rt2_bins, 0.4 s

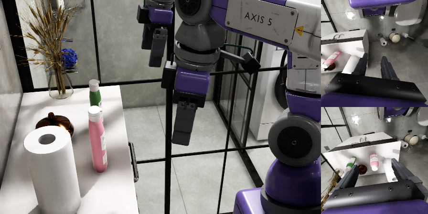R 310 -442 365, 17 4 -99, -5 100 3, 94. L 308 -89 393, 13 5 -99, 28 96 9, 40. Camera 431 416 791, -14 -82 -56, -99 16 0

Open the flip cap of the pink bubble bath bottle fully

0 138 123 98 132 96 135 0 138 96 109 145 106 75 159
